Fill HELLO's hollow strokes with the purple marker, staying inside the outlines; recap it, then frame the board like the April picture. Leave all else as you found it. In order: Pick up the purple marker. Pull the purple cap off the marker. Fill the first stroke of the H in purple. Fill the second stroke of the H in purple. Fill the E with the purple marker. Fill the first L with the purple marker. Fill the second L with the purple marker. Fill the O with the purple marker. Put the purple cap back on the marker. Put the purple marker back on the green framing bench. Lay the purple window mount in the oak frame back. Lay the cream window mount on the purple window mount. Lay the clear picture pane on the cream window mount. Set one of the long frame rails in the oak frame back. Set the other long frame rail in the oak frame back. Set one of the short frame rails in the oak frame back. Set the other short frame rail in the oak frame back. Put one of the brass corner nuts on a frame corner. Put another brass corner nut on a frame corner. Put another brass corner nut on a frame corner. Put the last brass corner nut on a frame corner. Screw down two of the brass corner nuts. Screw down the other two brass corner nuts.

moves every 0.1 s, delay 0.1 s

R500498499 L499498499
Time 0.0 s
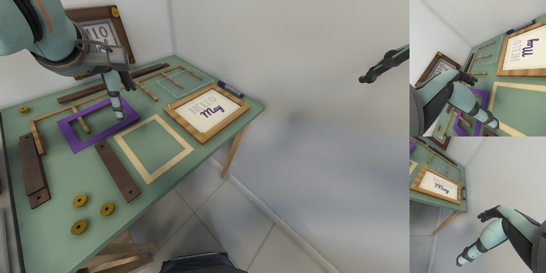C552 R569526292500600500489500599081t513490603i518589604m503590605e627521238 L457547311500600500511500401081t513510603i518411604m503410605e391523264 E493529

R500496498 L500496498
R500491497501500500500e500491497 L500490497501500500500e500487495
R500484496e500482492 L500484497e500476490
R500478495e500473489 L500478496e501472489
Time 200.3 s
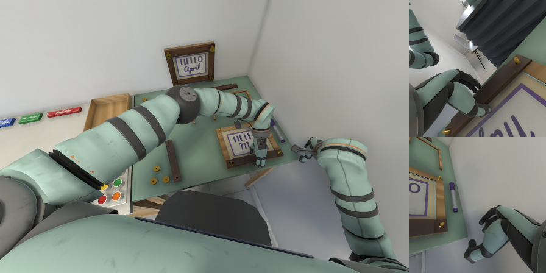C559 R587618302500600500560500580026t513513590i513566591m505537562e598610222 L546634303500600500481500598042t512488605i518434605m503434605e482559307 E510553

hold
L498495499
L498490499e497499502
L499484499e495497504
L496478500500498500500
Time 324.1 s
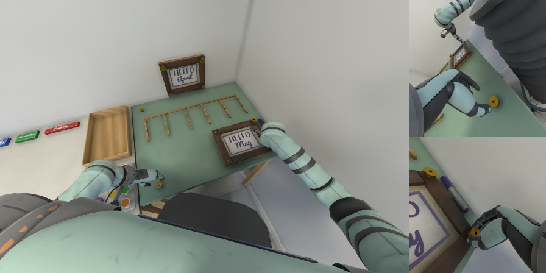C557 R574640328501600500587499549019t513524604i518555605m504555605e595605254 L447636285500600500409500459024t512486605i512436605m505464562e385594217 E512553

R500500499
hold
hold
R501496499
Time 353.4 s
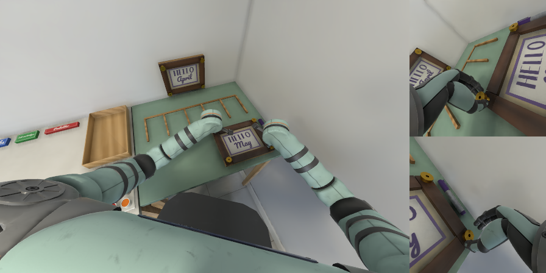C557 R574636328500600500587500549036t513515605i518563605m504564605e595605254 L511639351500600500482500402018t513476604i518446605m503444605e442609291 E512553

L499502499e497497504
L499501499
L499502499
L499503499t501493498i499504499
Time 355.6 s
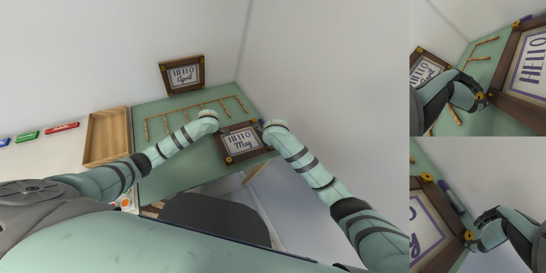C557 R575636328501600500587499549036t513515605i518563605m504564605e595605254 L510639350500600500482500402017t513475604i518447604m503445605e442609291 E512553

L504501499
L500501499
L499502499
hold
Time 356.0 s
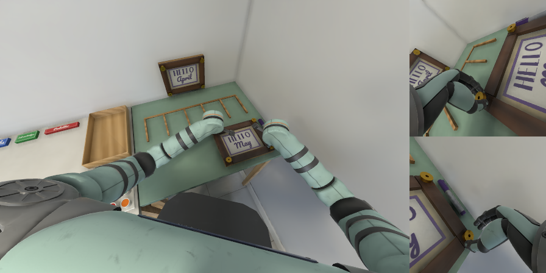C557 R574636328500600500587500549036t513515605i518563605m504564605e595605254 L511640350500600500482500402017t513475604i518447604m503444605e442609291 E512553

L498499500
hold
L499498498
L500498497
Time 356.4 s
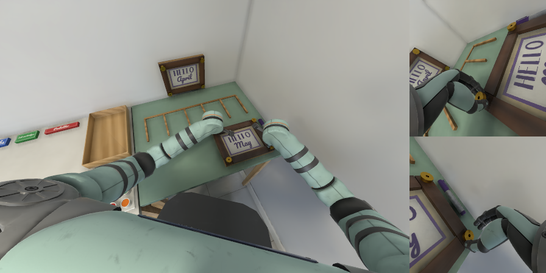C557 R574636328500600500587500549036t513515605i518563605m504564605e595605254 L511640350500600500482500402017t512475604i518447604m503444605e442609291 E512553

hold
L501499499
L501499500
L500500500
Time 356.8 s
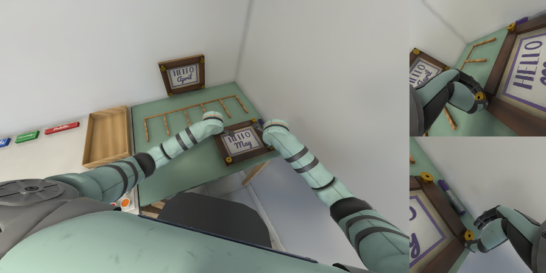C557 R574636328500600500587499549036t513515605i518563605m504564605e595605254 L512640350500600500482500402017t512475604i518447604m503444605e442609291 E512553

L499501499
hold
L499499499
hold
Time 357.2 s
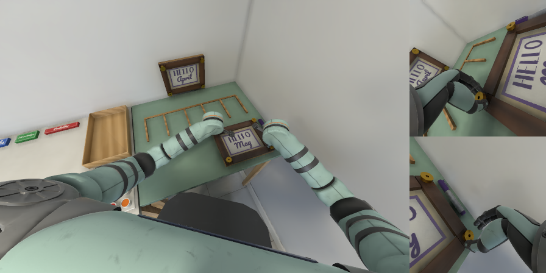C557 R574636328500600500587499549036t513515605i518563605m504564605e595605254 L511641350500600500482500402017t512475604i518447604m503444605e442609291 E512553

hold
Lt500495499i500502500m500503499
Lt500501500i500501500m500501500
Li500499500m500499500
Lt500501500i500498500m500498500
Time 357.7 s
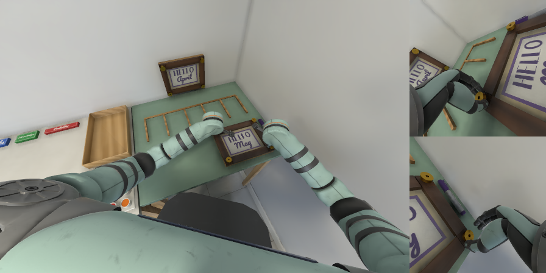C557 R574636328500600500587499549036t513515605i518563605m504564605e595605254 L511641350500600500482500402019t512477604i518447605m503444606e442609291 E512553

Lt500502500i500497500m500497500
Lt500503500i500497500m500497500
Lt500507500i500493500m500494500
hold
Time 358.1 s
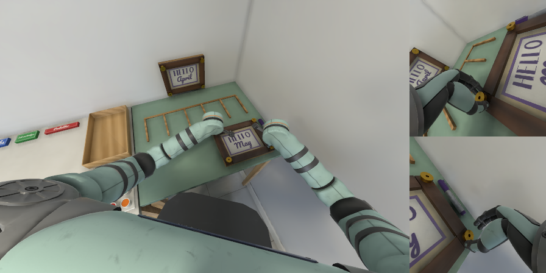C557 R574636328500600500587499549036t513515605i518563605m504564605e595605254 L511641350500600500482500402027t512480604i518442605m503440606e442609291 E512553

Li500495500
Lt501502500
Li500498500
Lm501500500
L499497499
L499494499
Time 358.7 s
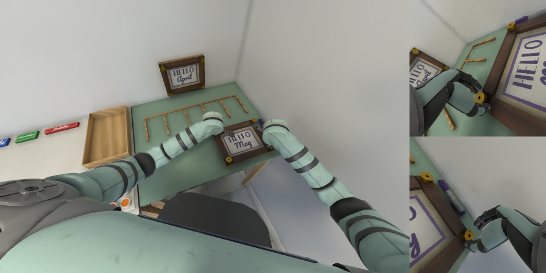C557 R574636328500600500587499549036t513515605i518563605m504564605e595605254 L511641350500600500482500402036t513484604i518437605m503436606e442609291 E512553

L499490499
L500486499
L500487499
hold
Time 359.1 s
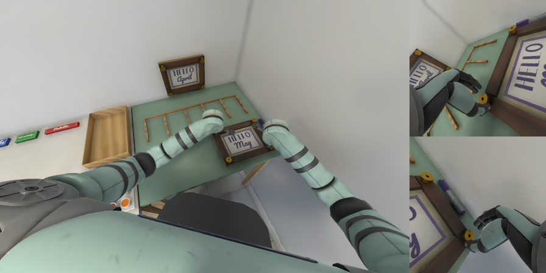C557 R574636328500600500587499549036t513515605i518563605m504564605e595605254 L511636350500600500482500402036t513484604i518436605m504436606e443609291 E512553

L499497500
hold
hold
Rt504501500i500504500
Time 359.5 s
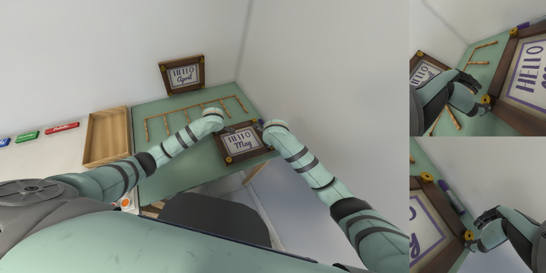C557 R574636328500600500587499549036t513515605i518563605m504564605e595605254 L511636350500600500482500402036t513484604i518436605m504436606e443609292 E512553

Rt525514498i501517499m500511502
Rt541532488i502534494m500533501
Rt540549473i504547481m500550491
Rt517555463i504538479m500550480
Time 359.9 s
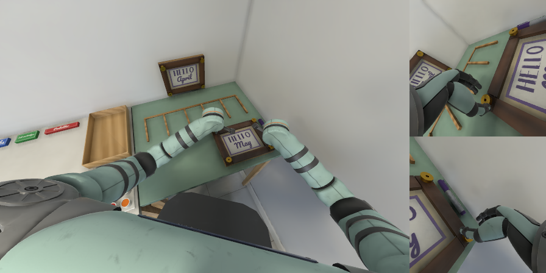C557 R574636328500600500587499549042t553542595i520597600m503595607e595605254 L511636350500600500482500402036t513484604i518436605m504436606e443609292 E512553

Rt492546466i502520486m500532481
Rt490525481i501508493m500515488
Rt498507492i500497503m500504497
Rt500497504i498463516m500479514
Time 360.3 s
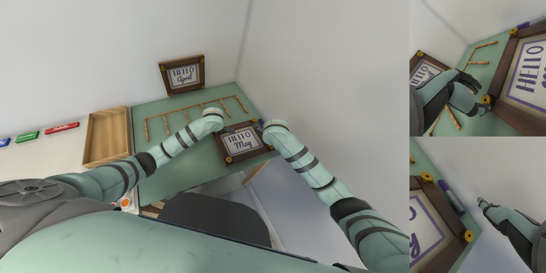C557 R574636328500600500587499549024t553584563i522614588m503626589e595605254 L511636350500600500482500402036t513484604i518436605m504436606e443609292 E512553

Rt497486514i496427501m501432514
Rt487478520i496427469m501411481
Rt478476516i497457455m501433451
Rt481483509i499487468
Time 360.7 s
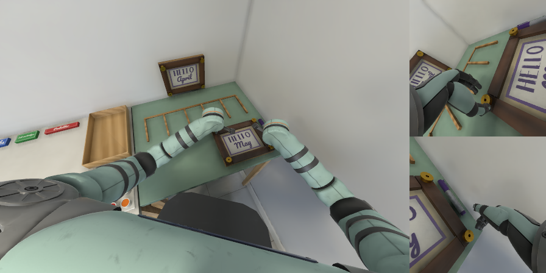C557 R574636328500600500587499549000t541565582i518536568m504537578e595605254 L511636350500600500482500402036t513484604i518436605m504436606e443609292 E512553

Rt488491504
Rt497496501i500500495m500500493
Rt499498501
Lt504499501i500497501
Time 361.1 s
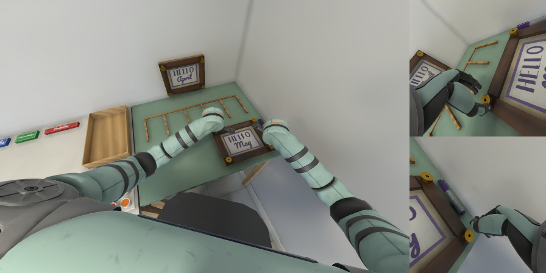C557 R574636328500600500587499549000t530556585i517535554m505533555e595605254 L511636350500600500482500402036t513484604i518436605m504436606e443609292 E512553

Rt499499500i500500499 Lt523488499i501486500m500490502
Lt540469489i502465493m500471501
Lt540453474i504453481m500452492
Lt519445463i503462480m500451482
